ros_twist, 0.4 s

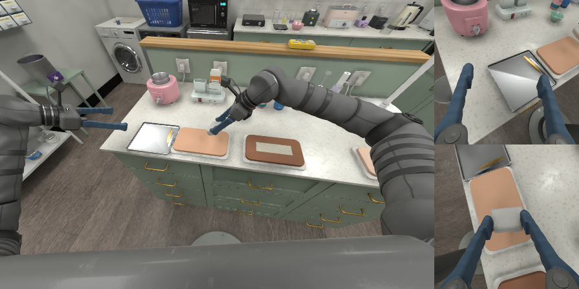R 524 -23 113, 20 56 -80, 93 -36 -3, 53. L 556 382 137, 56 -60 -58, -73 -68 0, 124. Camera 95 -3 530, 62 -3 -79, -4 -100 0

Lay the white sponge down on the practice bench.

right_twist: {linear: {x: -0.038, y: -0.236, z: -0.009}, angular: {x: 0.20, y: -0.13, z: -0.54}}
right_gripper: {position: 0.053}
left_twist: {linear: {x: 0.000, y: 0.000, z: 0.000}, angular: {x: 0.00, y: 0.00, z: 0.00}}
left_gripper: {position: 0.124}
